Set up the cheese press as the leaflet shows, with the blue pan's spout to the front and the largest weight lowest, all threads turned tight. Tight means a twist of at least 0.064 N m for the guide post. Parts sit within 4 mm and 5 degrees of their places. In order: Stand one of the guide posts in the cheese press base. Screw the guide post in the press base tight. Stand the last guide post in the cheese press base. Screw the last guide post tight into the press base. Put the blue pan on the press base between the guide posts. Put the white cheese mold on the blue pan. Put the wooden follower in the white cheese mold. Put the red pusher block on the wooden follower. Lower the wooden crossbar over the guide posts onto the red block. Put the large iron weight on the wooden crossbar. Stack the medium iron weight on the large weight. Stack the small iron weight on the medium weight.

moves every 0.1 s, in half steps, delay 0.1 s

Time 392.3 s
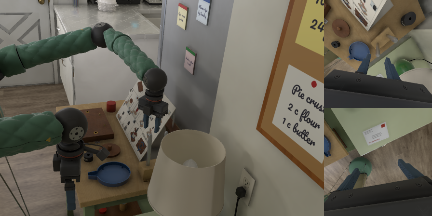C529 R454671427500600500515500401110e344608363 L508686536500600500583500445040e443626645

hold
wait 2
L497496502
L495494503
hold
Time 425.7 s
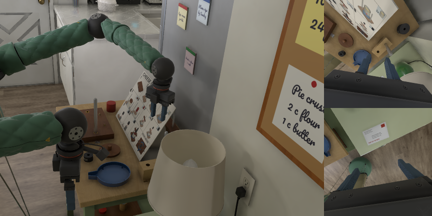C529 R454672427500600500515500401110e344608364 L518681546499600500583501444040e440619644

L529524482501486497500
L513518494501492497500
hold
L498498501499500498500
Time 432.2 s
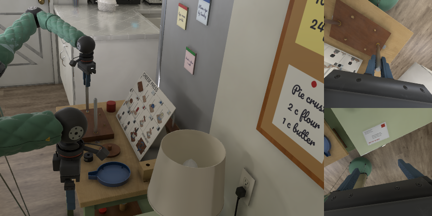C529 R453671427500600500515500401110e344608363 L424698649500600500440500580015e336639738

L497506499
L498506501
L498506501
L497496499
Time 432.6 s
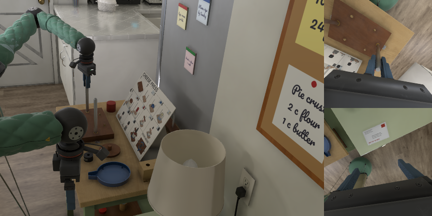C529 R453671427500600500515500401110e344608363 L424700649500600500440500580015e336639739

hold
hold
hold
hold
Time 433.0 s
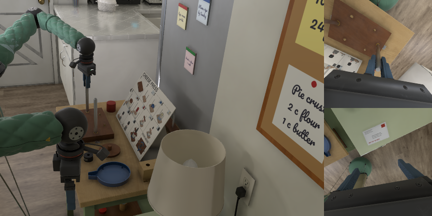C529 R453671427500600500515500401110e344609363 L424700649500600500440500580015e335639739

hold
L499496498500544500500
L499496498500590500500e509498499
L499496498500608500500
L499496498500612500500
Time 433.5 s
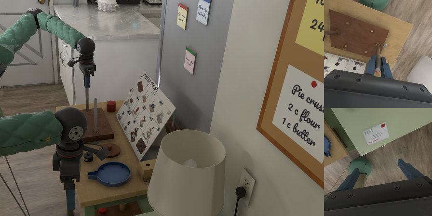C529 R453671427500600500515500401110e344609363 L424700649500600500476500597015e336640739

L499496498500612500500e507500500
L499496498500612500500
L499496498500612500500e507500500
L499496498500612500500
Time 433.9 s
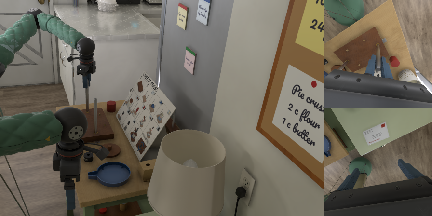C529 R453671427500600500515500401110e344609363 L424700649500600500555500584015e336641739

L499496498500610500500e507500500
L499496498500610500500
L498496497500612500500e508494497
L498496497500610500500
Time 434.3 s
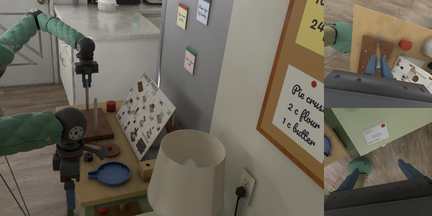C529 R453671427500600500515500401110e344608363 L424700650500600500598500519015e336642739

L498496497500610500500
L498496497500610500500e509500499
L498496497500612500500
L498496497500612500500
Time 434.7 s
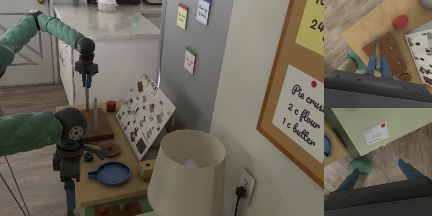C529 R453671427500600500515500401110e344609363 L424700650500600500582500443015e336643739

L496496498500612500500e508496497
L496496498500614500500
L496496498500610500500
L496496498500612500500e511500498
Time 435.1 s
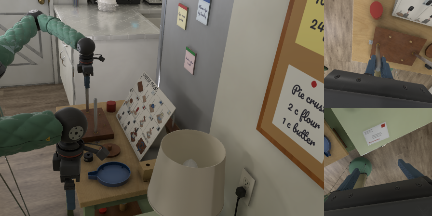C529 R453671427500600500515500401110e344609363 L424700649500600500514500401015e336644739

L497496499500610500500
L497496499500602500500
L497496499500564500500
L497496499500526500500
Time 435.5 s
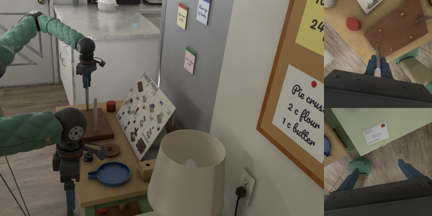C529 R453671427500600500515500401110e344608363 L424700649500600500443500418015e336645739

hold
hold
L497498499500500500510
L497498499500500500508
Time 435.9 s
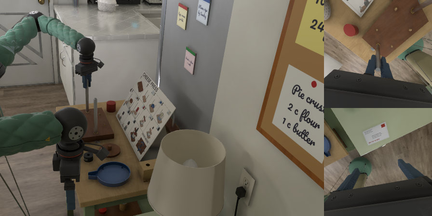C529 R453671427500600500515500401110e344608363 L424700649500600500439500421015e336645739

hold
hold
L498498501500492500500
L498498501500454500500e507486495
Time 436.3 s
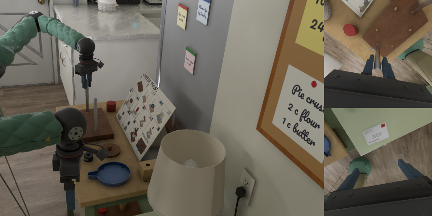C529 R453671427500600500515500401110e344608363 L424700649500600500439500420023e336645739

L498498501500412500500
L497496499500392500500
L497498499500388500500e507498500
L498498501500388500500
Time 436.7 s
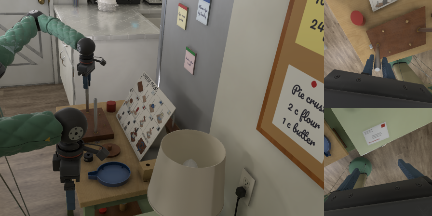C529 R453671427500600500515500401110e344609363 L424700649500600500497500400023e336644739

L498498501500386500500e506490498
L498498501500386500500
L498498501500386500500e504494499
L497498502500386500500
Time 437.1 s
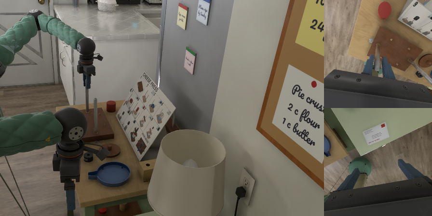C529 R453671427500600500515500401110e344608363 L424700649499600500571500429023e336643739

L496498501500386500500e503492498
L497498499502386499500
L498498501502386499500e506492498
L498498501500386500500
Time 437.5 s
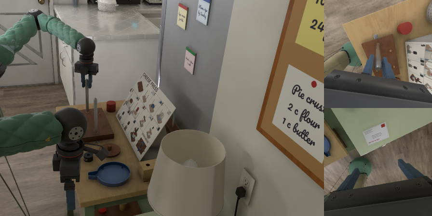C529 R453671427500600500515500401110e344609363 L424700649500600501600500504023e336642739

L498498501499388498500e503492498
L498498501499388498500
L498496501500386500500
L497498499500386500500e508490497
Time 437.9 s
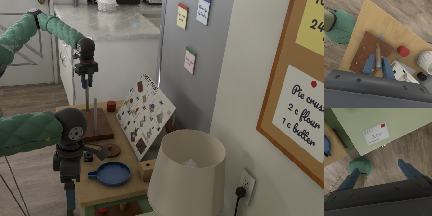C529 R453671427500600500515500401110e344609363 L424700649500600500565500576023e336641739

L497498499500386500500
L498498501500390500500e505488497
L498498501500388500500
L498496501500388500500
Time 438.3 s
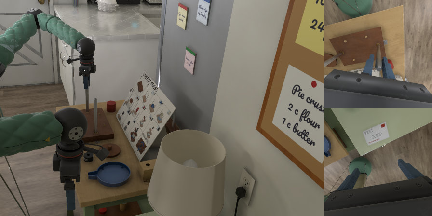C529 R453671427500600500515500401110e344609363 L424700649500600500488500599023e336640739

L497498499500388500500e506490498
L498498501500388500500
L498498501500388500500
L497498502500386500500e505490497
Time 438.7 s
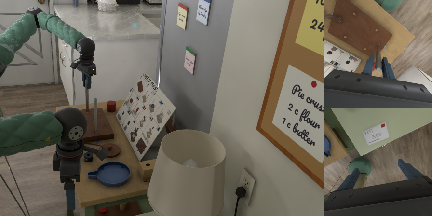C529 R453671427500600500515500401110e344609363 L424700649500600500419500559023e336639739

L497498502500388500500
L497496499500386500500
L497498499500396500500e509492496
L498498501500434500500
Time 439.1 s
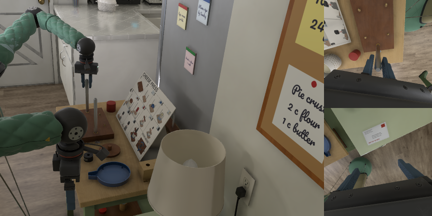C529 R453671427500600500515500401110e344609363 L424700649500600500402500482023e335638738

L498498501500474500500
hold
L498498501500500500487
hold
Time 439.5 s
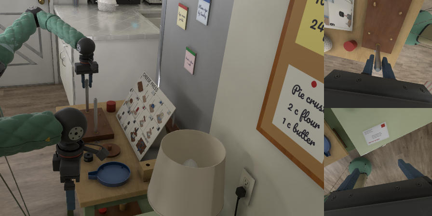C529 R453671427500600500515500401110e344609363 L424700649500600500407500462023e335638738

hold
hold
L498498501500508500500
L498498501500546500494
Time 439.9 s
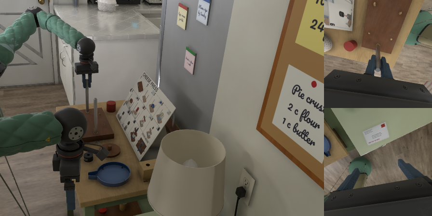C529 R453671427500600500515500401110e344609363 L424700649500600500407500463016e335638738

L498498501500588500500e509500499
L498498501500608500500
L498498501500606500500e509500499
L498498501500582500500
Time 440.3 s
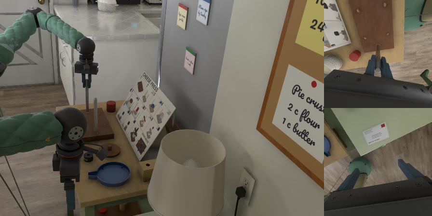C529 R453671427500600500515500401110e344608363 L424700649500600500403500524016e336639739

L498498501500554500500
L498498501500540500500
L500498500500536500500
L500498500500536500500e508492497
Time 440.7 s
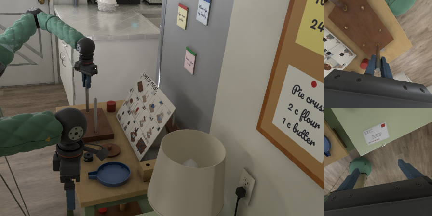C529 R453671427500600500515500401110e344608363 L424700649500600500420500560016e336640739

L500498500500542500500
L500498500500568500500
L500498500500596500500e507500500
L500498500500612500500
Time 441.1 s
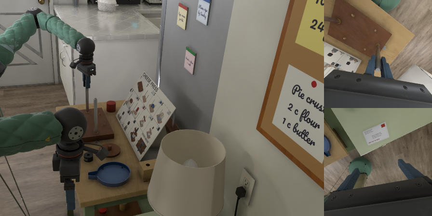C529 R453671427500600500515500401110e344609363 L424700649500600500451500587016e336640739

L500498500500608500500e509498499
L502498499500584500500
L502498499500556500500
L502498499500540500500
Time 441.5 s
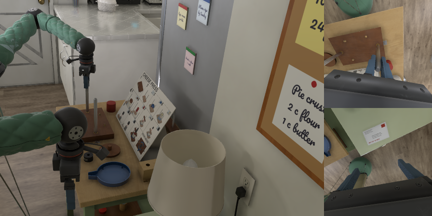C529 R453671427500600500515500401110e344608363 L424700650500600500517500599016e336641739

L501498497500538500500
L501498497500538500500e508490497
L501498497500542500500
L501498497500568500500
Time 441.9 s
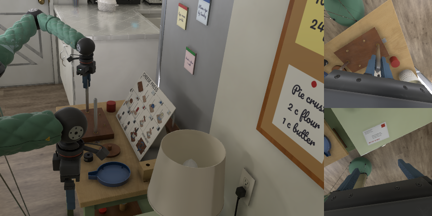C529 R453671427500600500515500401110e344609363 L424700650500600500543500590016e336641739

L501498497500596500500
L501498497500610500500e509498499
L501498497500612500500
L499498496500614500500e509498499
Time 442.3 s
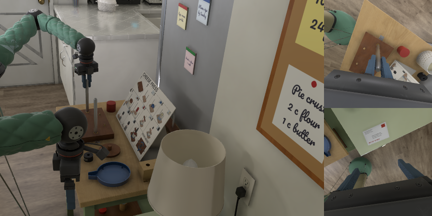C529 R453671427500600500515500401110e344609363 L424700650500600500591500543016e336642739

L499498496500612500500
L499498496500614500500e509498499
L499498496500612500500
L497498495500612500500e509500499
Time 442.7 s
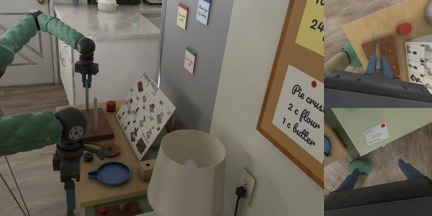C529 R453671427500600500515500401110e344609363 L424700650500600500593500463016e336643739

L497498495500614500500
L497498495500614500500e509498499
L497498495500608500500
L496498498500584500500
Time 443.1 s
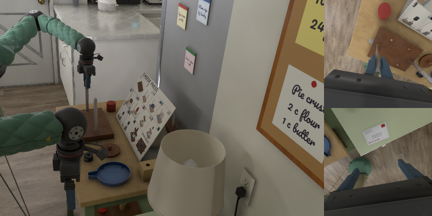C529 R454671427500600500515500401110e344608363 L425700650500600500536500407016e336643739

L496498498500554500500
L496498498500540500500e508492497
L496498498500538500500
L496498498500538500500
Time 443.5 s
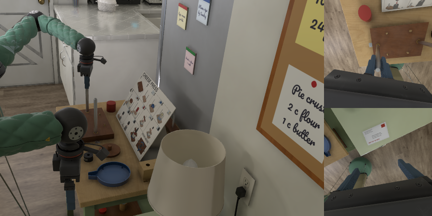C529 R453671427500600500515500401110e344608363 L425700649500600500496500400016e336643739

L496498498500544500500
L496498498500568500500
L496498498500588500500e509500499
L497498499500562500500
